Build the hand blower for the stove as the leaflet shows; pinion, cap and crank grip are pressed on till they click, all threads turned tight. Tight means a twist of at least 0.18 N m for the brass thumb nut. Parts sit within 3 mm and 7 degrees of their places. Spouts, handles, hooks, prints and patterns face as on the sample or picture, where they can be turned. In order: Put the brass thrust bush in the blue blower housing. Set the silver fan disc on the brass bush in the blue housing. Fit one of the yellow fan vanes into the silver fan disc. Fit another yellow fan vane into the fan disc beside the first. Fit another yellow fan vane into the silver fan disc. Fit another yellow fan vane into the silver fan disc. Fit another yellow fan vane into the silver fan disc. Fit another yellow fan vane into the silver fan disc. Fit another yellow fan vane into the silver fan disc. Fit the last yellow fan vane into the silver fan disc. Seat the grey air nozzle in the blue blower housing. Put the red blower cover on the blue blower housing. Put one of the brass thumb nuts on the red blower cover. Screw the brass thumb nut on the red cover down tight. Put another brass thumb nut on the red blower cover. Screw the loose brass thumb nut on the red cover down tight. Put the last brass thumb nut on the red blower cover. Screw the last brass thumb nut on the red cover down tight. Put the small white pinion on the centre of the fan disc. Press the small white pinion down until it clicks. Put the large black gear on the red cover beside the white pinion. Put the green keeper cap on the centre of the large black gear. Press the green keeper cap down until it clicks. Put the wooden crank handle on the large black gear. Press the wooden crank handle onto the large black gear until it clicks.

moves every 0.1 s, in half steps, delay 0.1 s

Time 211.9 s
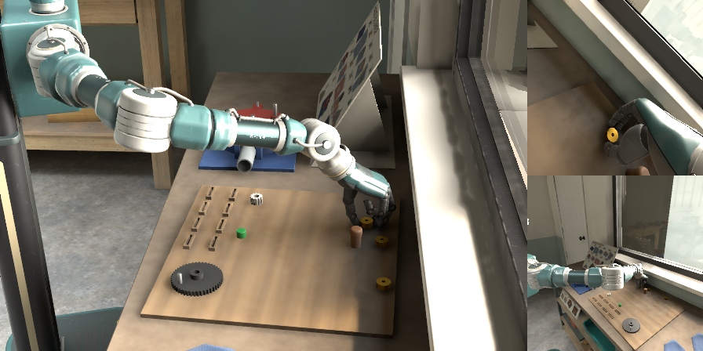C528 R545718608501600499599499515025t515526624i524566626m506566626r490540566l479540559e444648581

Rt500504500i500494500m500494500
Rt500499500i500494500m500499500
Rt500505499i499498499m500498499
Rt501512497i499497498m500496497r500500497l500500498
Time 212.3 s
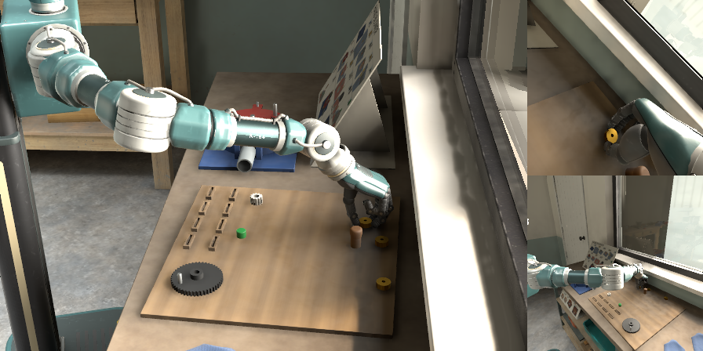C528 R545718608501600499599499515020t515526625i524561626m506562626r490540566l479540559e444648581

Rt501514496i499497498m500495497
Rt501512497i499495499m500495498r500500497l501500497
Ri499493498m500494498r500500497
Rm500493498r500500497l501501498
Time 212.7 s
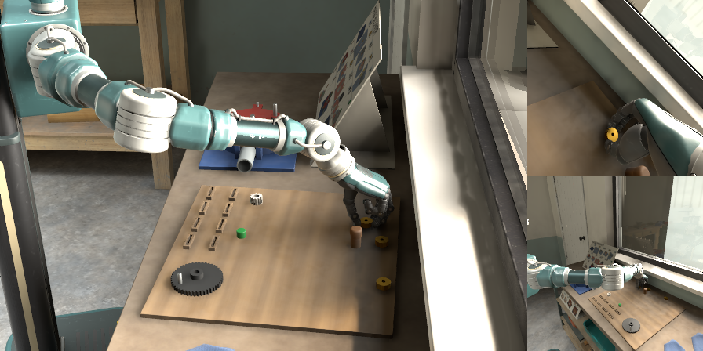C528 R545719608501600499599499515018t515529624i524562626m506562625r490540563l479540557e444648581

Rt501511497r500500497l500500498
Rt501512497r500500497l500500498
Rt501513496l500500498
R498492504r500501497l500501498
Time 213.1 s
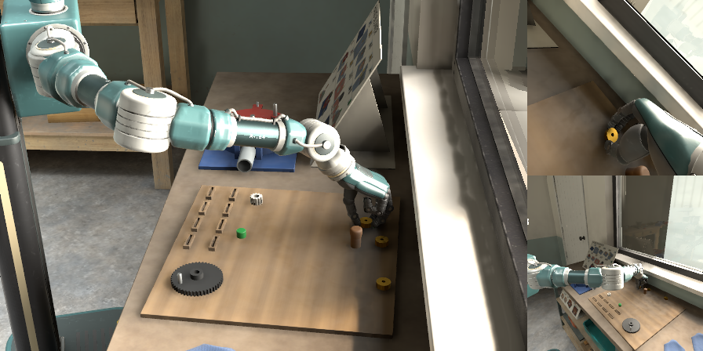C528 R545718608501600499599499515018t515529624i524561625m506561626r491540559l479540554e444648581

R495486508500498500500t501514496l500501498
R491478519500492500500m499493497l500501498
R482474533500484500500i498493498r499501499
R474468552500474500500l500501499
